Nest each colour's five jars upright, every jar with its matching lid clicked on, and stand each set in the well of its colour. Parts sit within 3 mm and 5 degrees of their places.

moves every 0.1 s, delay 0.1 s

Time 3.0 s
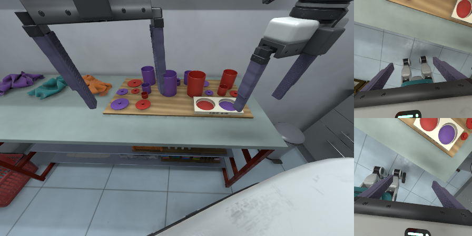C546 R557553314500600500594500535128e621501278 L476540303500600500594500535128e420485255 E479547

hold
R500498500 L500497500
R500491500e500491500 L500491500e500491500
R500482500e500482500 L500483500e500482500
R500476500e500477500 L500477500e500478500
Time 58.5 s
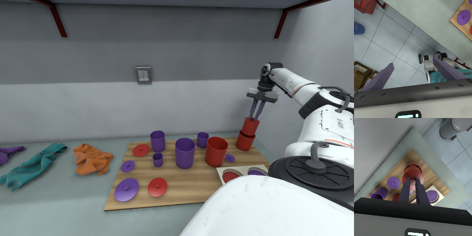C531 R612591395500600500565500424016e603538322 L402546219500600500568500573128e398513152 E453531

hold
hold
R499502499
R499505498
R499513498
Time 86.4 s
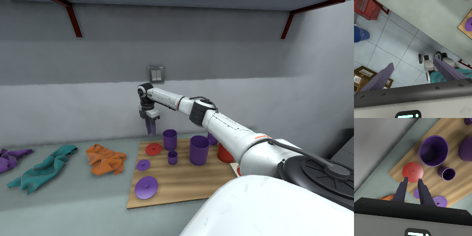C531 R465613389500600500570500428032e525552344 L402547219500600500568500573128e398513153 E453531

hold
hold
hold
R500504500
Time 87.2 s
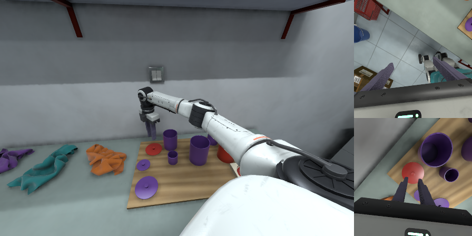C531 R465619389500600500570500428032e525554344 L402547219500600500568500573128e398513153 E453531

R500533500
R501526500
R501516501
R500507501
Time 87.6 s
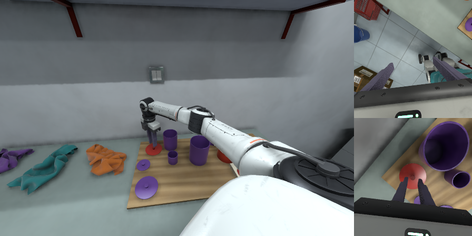C531 R466632389500600500570500428032e524560342 L402547219500600500568500573128e398513152 E453531

R500502500500499500500
hold
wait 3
R499500500
hold
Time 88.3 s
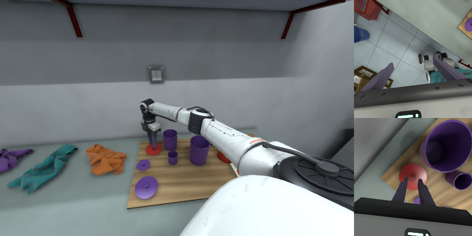C531 R466633389500600500570500429032e524560342 L402547219500600500568500573128e398513152 E453531

hold
hold
R500502500
R500506501
R500512500
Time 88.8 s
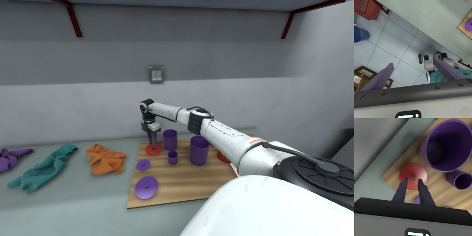C531 R465633389500600500570500429032e523560342 L402547219500600500568500573128e398513153 E453531

R500516500
R501515500
R500510501
hold
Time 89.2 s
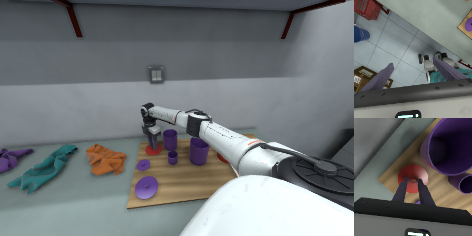C531 R465639389500600500570500429032e522563341 L402547219500600500568500573128e398513152 E453531

R500501500
hold
hold
R500500500500500500468
hold
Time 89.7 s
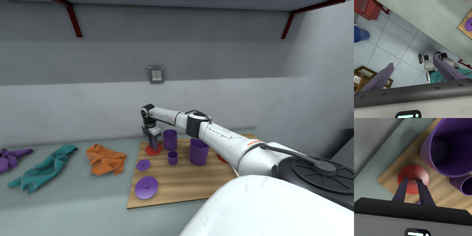C531 R465640390500600500570500429032e522563341 L402547219500600500568500573128e398513152 E453531

hold
hold
hold
hold
R500497500
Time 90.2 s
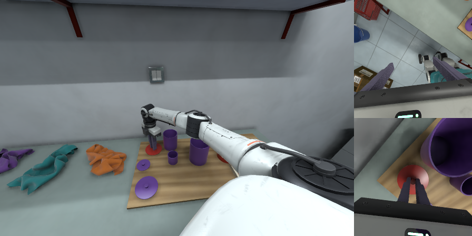C531 R465640390500600500570500429016e522563341 L402547219500600500568500573128e398513152 E453531

R500493500
R500483500
R500471500
R500460500
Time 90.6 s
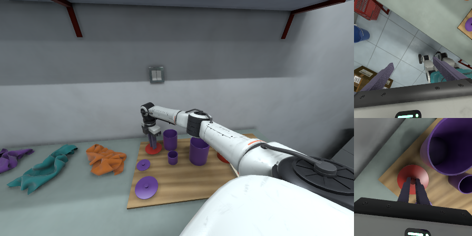C531 R465637390500600500570500429016e523562342 L402547219500600500568500573128e398513152 E453531

R500453499
R503452499
R508455499
R517462498
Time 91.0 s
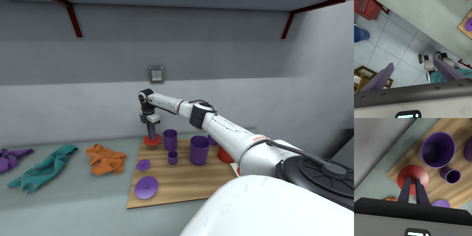C531 R466617390500600500570500429016e526554344 L402547219500600500568500573128e398513153 E453531

R528470497
R539478496499501500500
R546483494
R549487493
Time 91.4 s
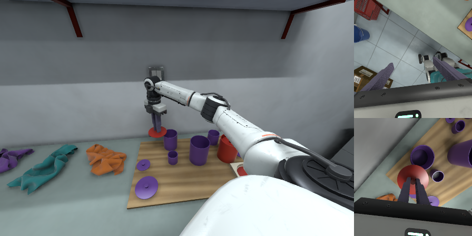C531 R477603388500600501570501429016e539549347 L402547219500600500568500573128e398513152 E453531

R550487494
R550488494
R550488494
R550488494499501500500
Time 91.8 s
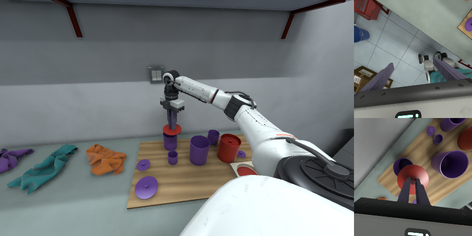C531 R499597385500600500570501428016e560548346 L402547219500600500568500573128e398513152 E453531

R550489494
R551491494
R551494494
R551497494
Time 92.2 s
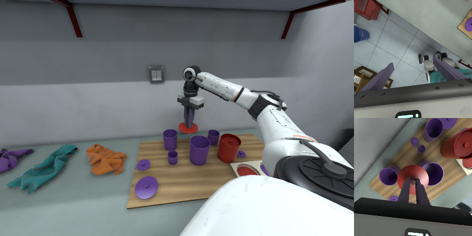C531 R521593382499600500569501428016e580546340 L402547219500600500568500573128e398513152 E453531

R551499494500501499500
R551501494
R551501493
R551501493
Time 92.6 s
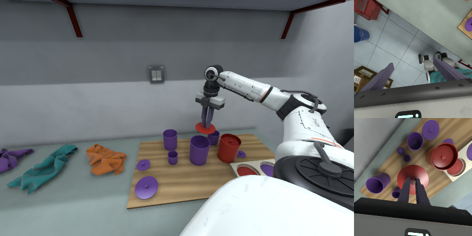C531 R543592380500600500568500427016e596542329 L402547219500600500568500573128e398513152 E453531

R551501494
R548501495
R544501495500501500500
R535500496e513497481
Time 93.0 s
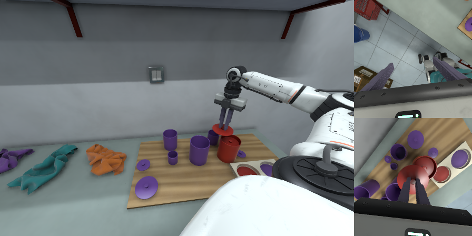C531 R565593377500600500569500427016e608537316 L402547219500600500568500573128e398513152 E453531

R523500497
R513500499
hold
hold
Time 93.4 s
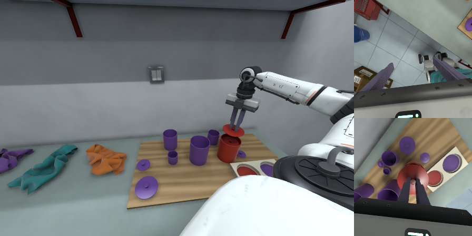C531 R576593375499600500568501427016e612536310 L402546219500600500568500573128e398513152 E453531

hold
hold
R500512499
R500525499
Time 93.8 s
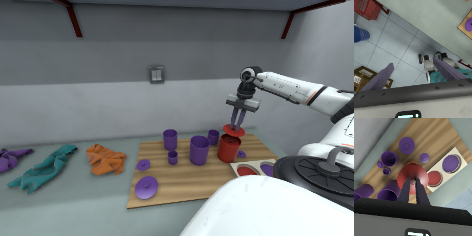C531 R577593375500600500568500427016e612536310 L402546219500600500568500573128e398513153 E453531

R500530499
R500529500
R500521500
R500513500
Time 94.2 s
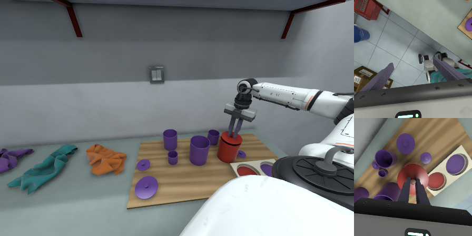C531 R577606375500600500568500427016e613536309 L402546219500600500568500573128e398513152 E453531

R500509499
R500509499
R500512500
R500515499
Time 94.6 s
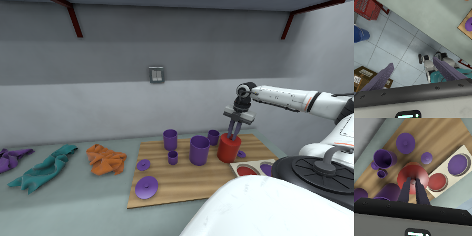C531 R577608375500600501568501427016e613535309 L402547219500600500568500573128e398513153 E453531

hold
hold
R500505500
R500497500
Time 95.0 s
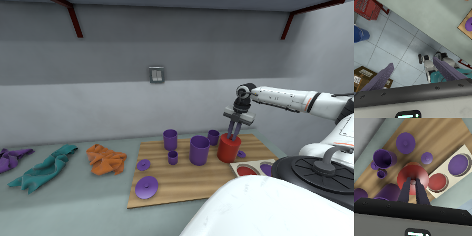C531 R577609375500600501568501427016e613535309 L402547219500600500568500573128e398513153 E453531

R500487500e500504501
R500477499
R499474499
R500474500
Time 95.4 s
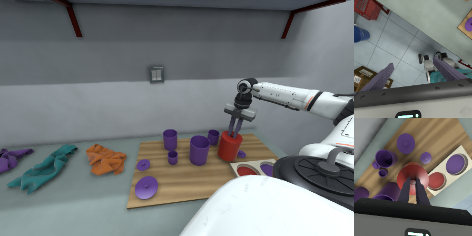C531 R576603375500600500568500427016e613536309 L402546219500600500568500573128e398513152 E453531

R500475501
R500477500
R500485499
hold
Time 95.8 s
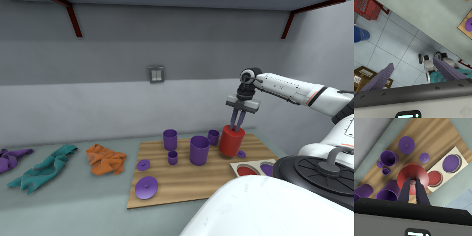C531 R576593375500600500568500427016e612536309 L402547219500600500568500573128e398513152 E453531

hold
hold
hold
R502499497
R505499492
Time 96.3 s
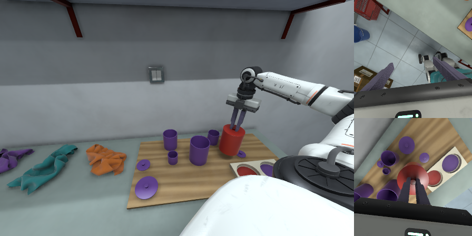C531 R577593374500600500568500427016e612536309 L402547219500600500568500573128e398513152 E453531

R509499483
R513500475500501500500
R518501468e514497468
R520504464499501500500e514499464
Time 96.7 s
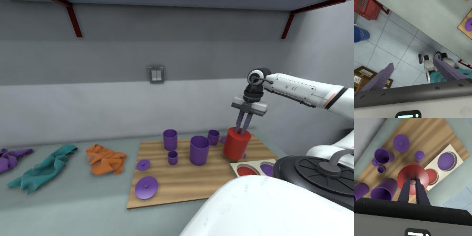C531 R581593366500600501567501426016e616534302 L402547219500600500568500573128e398513152 E453531

R520508463499501500500e513499460
R519510465499501500500e510500462
R517510470499501500500
R514510476
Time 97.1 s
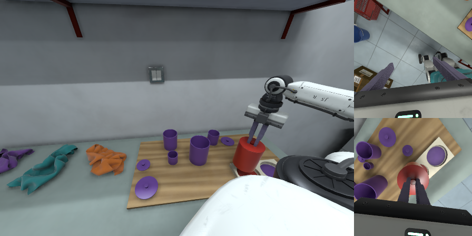C531 R590597351500600500566501425016e622534284 L402547219500600500568500573128e398513152 E453531

R509507484
R505504490
R502501496500501500500
hold
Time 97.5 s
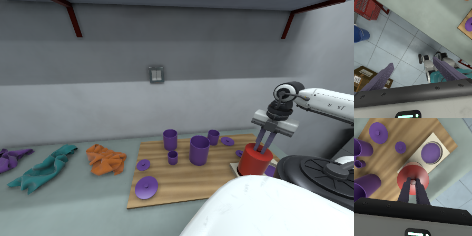C531 R593600344500600500566500425016e623534275 L402547219500600500568500573128e398513152 E453531

hold
R499500498
R499501497
R499504498
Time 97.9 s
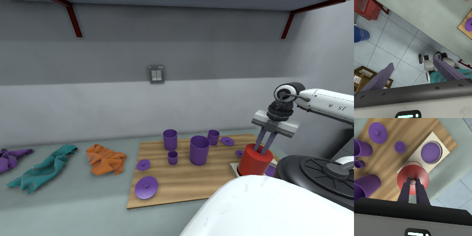C531 R593601344500600500565500424016e623534275 L402547219500600500568500573128e398513152 E453531

R500506499
R500510500
R500513500
R499511500
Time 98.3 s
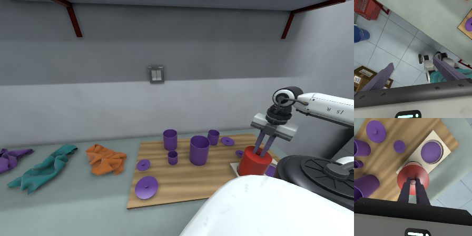C531 R593605344500600500565500424016e623534274 L402547219500600500568500573128e398513152 E453531

R499507500
R500503499
hold
hold
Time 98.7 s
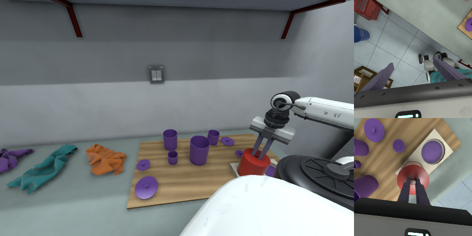C531 R593608344500600500565501424016e623535275 L402547219500600500568500573128e398513152 E453531

hold
R500501500499500499516
hold
R500500500500500500500
hold
